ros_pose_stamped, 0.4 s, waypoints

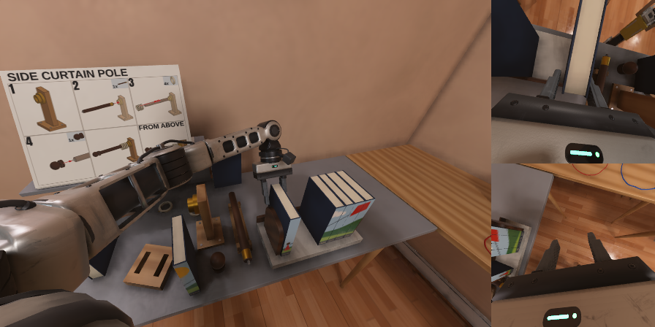R 343 -398 1104, 47 -17 -87, -34 -94 0, 54. L 489 102 945, -38 -31 -87, -64 77 0, 46. Base. Head 24 37. Camera 119 36 1359, 73 33 -60, 41 -91 0
right_pose: {position: {x: 0.3425, y: -0.3982, z: 1.1044}, orientation: {x: 0.952, y: -0.166, z: 0.255, w: 0.044}}
right_gripper: {position: 0.0538}
left_pose: {position: {x: 0.4890, y: 0.1020, z: 0.9450}, orientation: {x: 0.327, y: -0.910, z: 0.085, w: 0.241}}
left_gripper: {position: 0.0459}
base: {forward: 0.0000, left: 0.0000, turn_left: 0.000}
head: {pan: 0.426, tilt: 0.648}

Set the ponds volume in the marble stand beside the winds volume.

right_pose: {position: {x: 0.3426, y: -0.3983, z: 1.1044}, orientation: {x: 0.952, y: -0.166, z: 0.255, w: 0.044}}
left_pose: {position: {x: 0.4957, y: 0.1066, z: 0.9599}, orientation: {x: 0.327, y: -0.910, z: 0.084, w: 0.242}}
